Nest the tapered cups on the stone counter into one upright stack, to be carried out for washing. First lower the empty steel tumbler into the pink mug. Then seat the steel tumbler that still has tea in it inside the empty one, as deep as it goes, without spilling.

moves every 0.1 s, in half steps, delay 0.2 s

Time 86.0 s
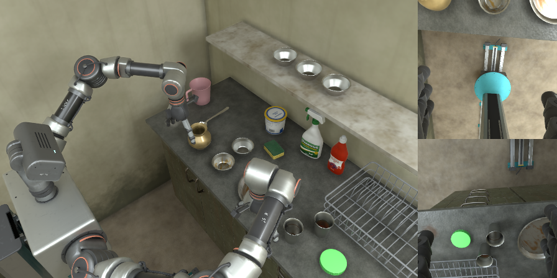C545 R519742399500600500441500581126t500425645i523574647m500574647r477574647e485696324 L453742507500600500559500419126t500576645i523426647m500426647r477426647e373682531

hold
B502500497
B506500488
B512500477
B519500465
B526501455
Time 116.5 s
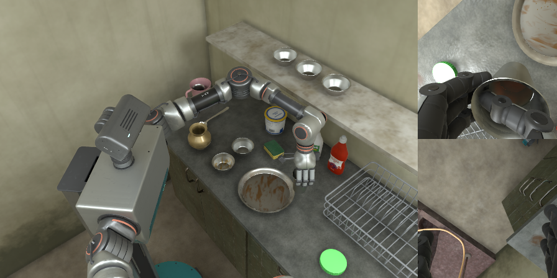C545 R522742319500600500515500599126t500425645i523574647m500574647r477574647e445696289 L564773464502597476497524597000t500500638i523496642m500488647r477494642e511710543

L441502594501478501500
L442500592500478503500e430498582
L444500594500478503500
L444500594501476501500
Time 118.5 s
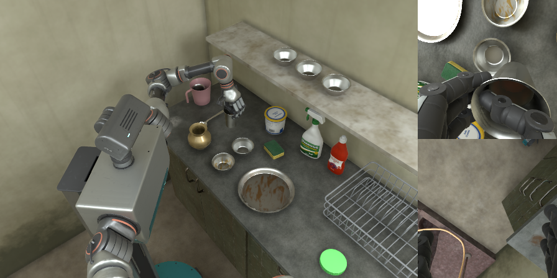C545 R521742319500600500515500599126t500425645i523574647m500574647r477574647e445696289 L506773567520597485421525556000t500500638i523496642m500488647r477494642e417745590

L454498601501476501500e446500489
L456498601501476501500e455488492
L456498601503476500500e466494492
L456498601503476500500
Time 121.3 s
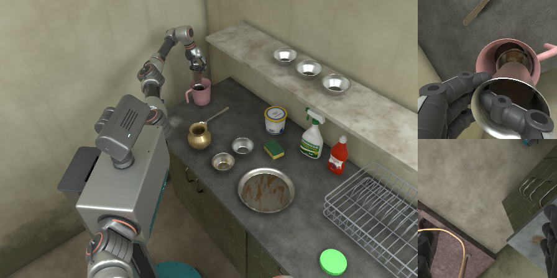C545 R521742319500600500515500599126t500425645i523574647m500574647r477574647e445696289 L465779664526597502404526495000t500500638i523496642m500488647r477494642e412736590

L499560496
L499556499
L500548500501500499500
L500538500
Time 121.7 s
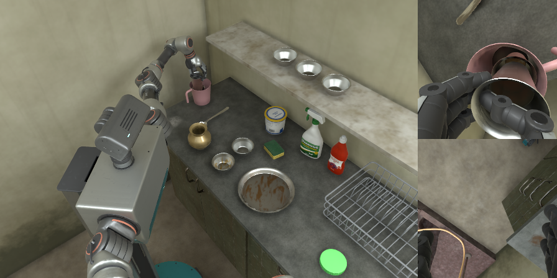C545 R521742319500600500515500599126t500425645i523574647m500574647r477574647e445696289 L465792663528596503404528495000t500500638i523496642m500488647r477494642e409743589

L500524500
L500512500
L499504499
hold
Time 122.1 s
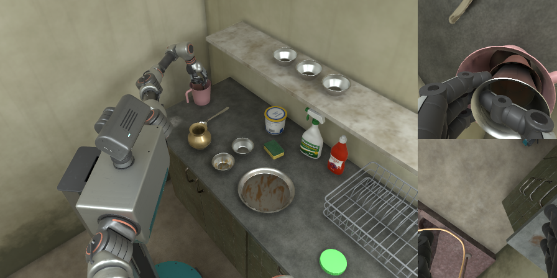C545 R521742319500600500515500599126t500425645i523574647m500574647r477574647e445696289 L465799664529596504404529495000t500500638i523496642m500488647r477494642e409745588

hold
hold
L500502500
L500506500
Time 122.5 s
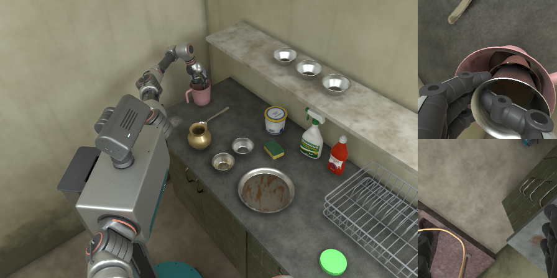C545 R521742319500600500515500599126t500425645i523574647m500574647r477574647e445696289 L465799663529596504404529495000t500500638i523496642m500488647r477494642e408746588

L500510500
L500510500
L499510499
L500514500
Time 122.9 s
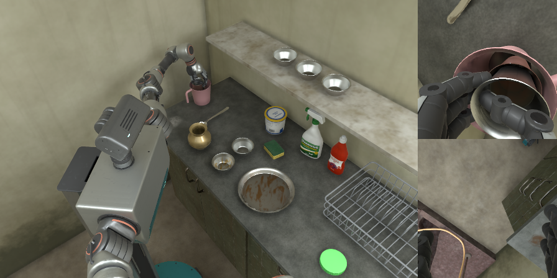C545 R521742319500600500515500599126t500425645i523574647m500574647r477574647e445696289 L465800663529596504404529495000t500499637i523496642m500488647r477494642e409746588

L500502503
hold
L500502503
hold
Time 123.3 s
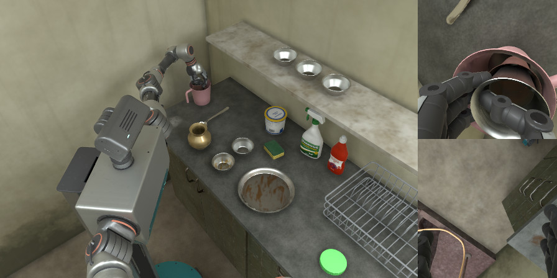C545 R521742319500600500515500599126t500425645i523574647m500574647r477574647e445696289 L465800663529596504404529495000t500499637i523496642m500487647r477494643e409746588

L499502499
hold
Lt500485490i500505498m500507497r500507497
Lt500516503i500497502m500497500r500501500
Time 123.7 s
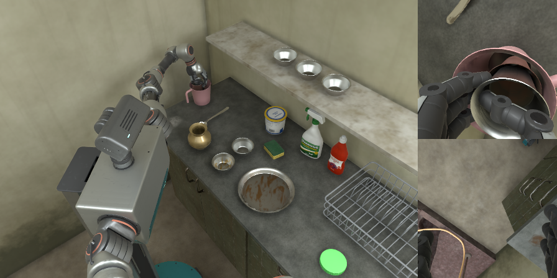C545 R521742319500600500515500599126t500425645i523574647m500574647r477574647e445696289 L465800663529596504404529495000t500499637i523496642m500487647r477494643e409746588

Lt500519503i500495503m500496500
Lt500519502i500495503m500496499
Lt500520501i500498501m500498500
Lt500516501i500501500m500501501
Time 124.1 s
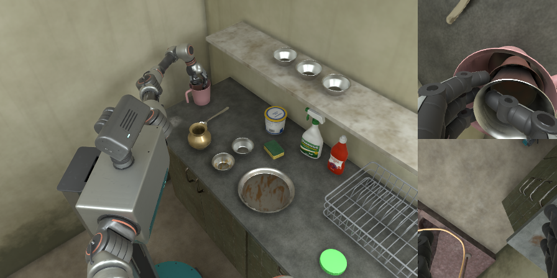C545 R521742319500600500515500599126t500425645i523574647m500574647r477574647e445696289 L465800663528596504404529495011t500513640i523492644m500484647r477494643e409746588

Lt500507501i500503499m500502501
Lt500494501i500503499m500502500r500499500
Lt500484500i500502499
Li500501499
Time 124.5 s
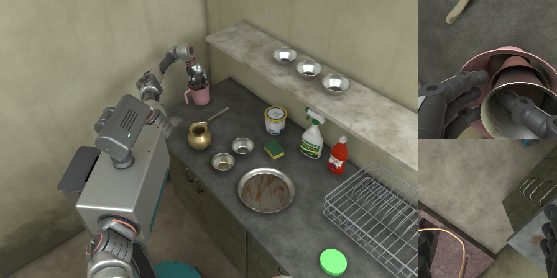C545 R521742319500600500515500599126t500425645i523574647m500574647r477574647e445696289 L465800663528596504404529495021t500524641i523493644m500485647r477494643e409746588

Lt500489499
L499502501499500499500
R500500500
hold
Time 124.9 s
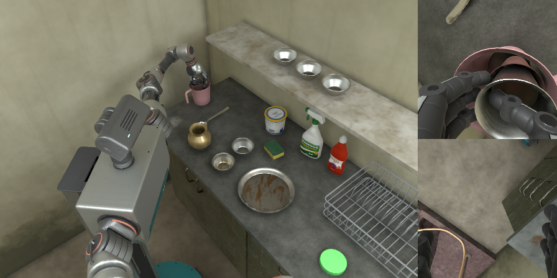C545 R521742319500600500515500599126t500425645i523574647m500574647r477574647e445696289 L465800663528596504404529495006t500510640i523494643m500486647r477493643e409746588

hold
hold
hold
L503502500
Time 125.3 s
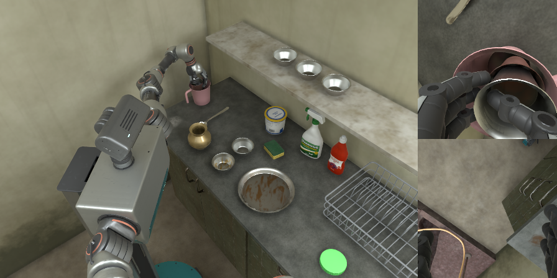C545 R521742319500600500515500599126t500425645i523574647m500574647r477574647e445696289 L465800663529596503404529495005t500509640i523494643m500486647r477493643e409746588

hold
hold
hold
hold
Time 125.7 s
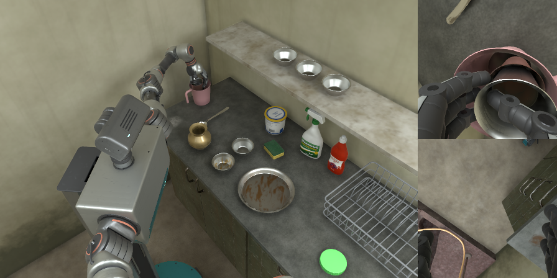C545 R521742319500600500515500599126t500425645i523574647m500574647r477574647e445696289 L465800663529596503404529495005t500509640i523494643m500486647r477493643e409746588

hold
hold
hold
hold
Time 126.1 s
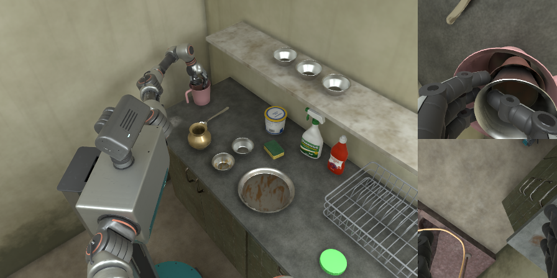C545 R521742319500600500515500599126t500425645i523574647m500574647r477574647e445696289 L465800663529596503404529495005t500509640i523494643m500486647r477493643e409746588

hold
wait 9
L504492501t500515506i500486504m500494500r500486504
L508482500t500524506i500480504m500489500r500481504
L508462500t500533504i500476503m500484500r500477503
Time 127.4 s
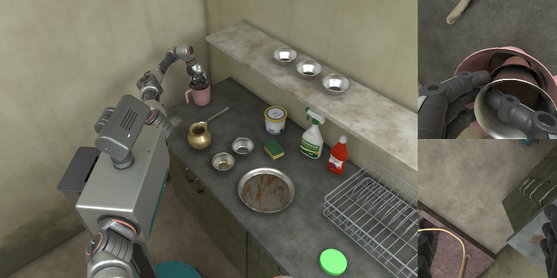C545 R521742319500600500515500599126t500425645i523574647m500574647r477574647e445696289 L465800663529596503404529495006t500509640i523494643m500486647r477493643e409746588

L500442500t500524501i500478501m500482500r500479501
L483426497t500518499i500480500m500481500r500480500
L462420496t500515499i500481500m500480500r500480500
L435432495t500515500i500482500m500481500r500481500e456480490
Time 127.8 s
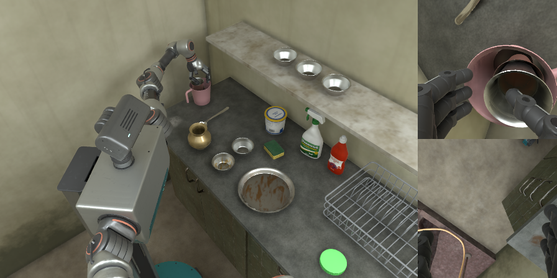C545 R522742319500600500515500599126t500425645i523574647m500574647r477574647e445696289 L466790663529596503404529495051t500538645i523468647m500469647r477468647e408740589

L415452492t500512500
L408472490
L412484492
L426490492
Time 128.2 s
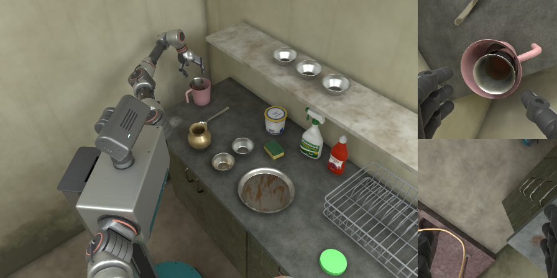C545 R521742319500600500515500599126t500425645i523574647m500574647r477574647e445696289 L451777662529596504404529495086t500552645i523449647m500449647r477448647e396737586

L445494493
L462496496
L477498497
L492500500
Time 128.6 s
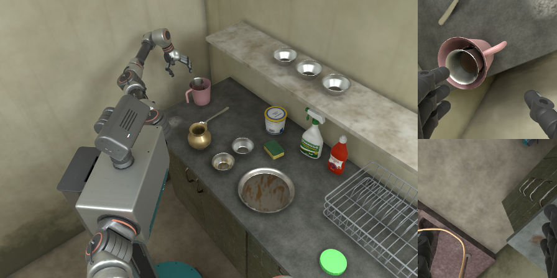C545 R521742319500600500515500599126t500425645i523574647m500574647r477574647e445696289 L436775660529596504404529495089t500554645i523448647m500447647r477447647e388736582

hold
L500500500
hold
hold
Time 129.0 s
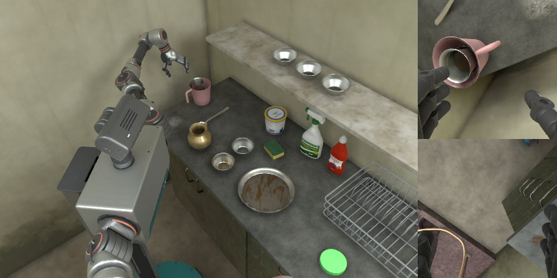C545 R521742319500600500515500599126t500425645i523574647m500574647r477574647e445696289 L434775660529596503404529495090t500554645i523448647m500447647r477447647e388736582

hold
hold
hold
hold
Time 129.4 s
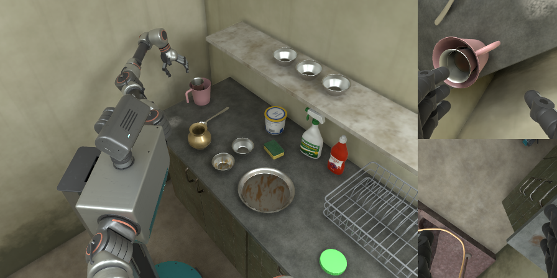C545 R521742319500600500515500599126t500425645i523574647m500574647r477574647e445696289 L434775660529596503404529495090t500554645i523448647m500447647r477447647e388736582

hold
hold
hold
hold
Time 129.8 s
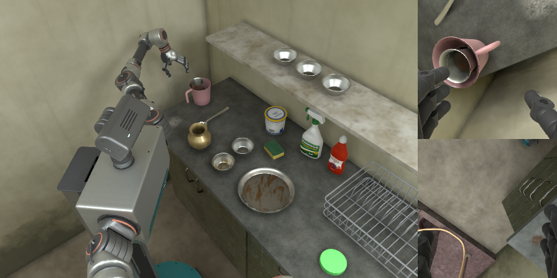C545 R521742319500600500515500599126t500425645i523574647m500574647r477574647e445696289 L434775660529596503404529495090t500554645i523448647m500447647r477447647e388736582

done
